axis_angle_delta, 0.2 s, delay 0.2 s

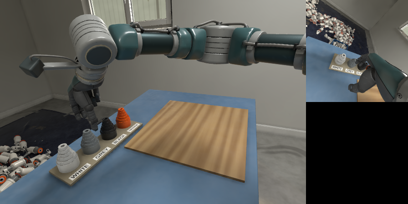R 650 -224 196, 1 -1 -100, 81 -59 2, 70, tips 15 4 124, 24 89 125, 6 89 126, -10 40 66, -21 39 59. Base. Camera 376 124 406, 23 -89 -40, -97 -22 -9

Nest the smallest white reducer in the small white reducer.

done
